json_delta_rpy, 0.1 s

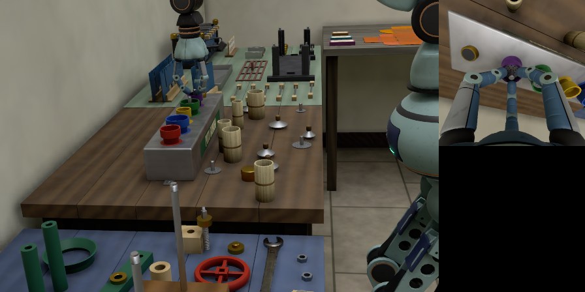R 606 -113 934, 0 0 -100, 17 99 0, 20, tips 0 -18 146, 16 9 146, -16 9 146. Base. Camera 252 1434 1352, 17 -92 -35, -98 -16 -6

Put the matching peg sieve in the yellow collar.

{"arm": {"position": {"x": -3.4, "y": -2.2, "z": 10.6}, "rotation": {"roll": 0.0, "pitch": 0.0, "yaw": -0.5}, "grip": 0.16}}
